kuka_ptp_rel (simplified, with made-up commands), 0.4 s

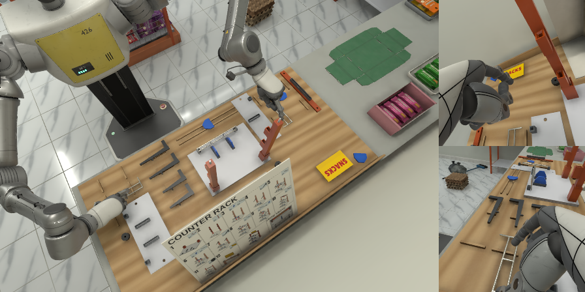R joints 48 42 -29 90 105 -99 -25, 575 -181 854, -49 2 -87, 7 100 -2, 46, tips 12 8 134, 16 93 136, 7 47 80, -11 43 71. L joints 88 95 -100 124 48 -56 88, 622 448 968, 10 2 -99, -93 -35 -10, 0, tips 27 -85 102, 31 -118 131, 6 -44 70, -11 -41 63. Torso joints 632. Base. Camera 920 67 1701, -33 19 -92, 54 84 -2

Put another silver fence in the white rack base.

R: PTP_REL {A1 0.16, A2 -0.40, A3 -0.42, A4 -0.95, A5 0.18, A6 -0.68, A7 -0.75}
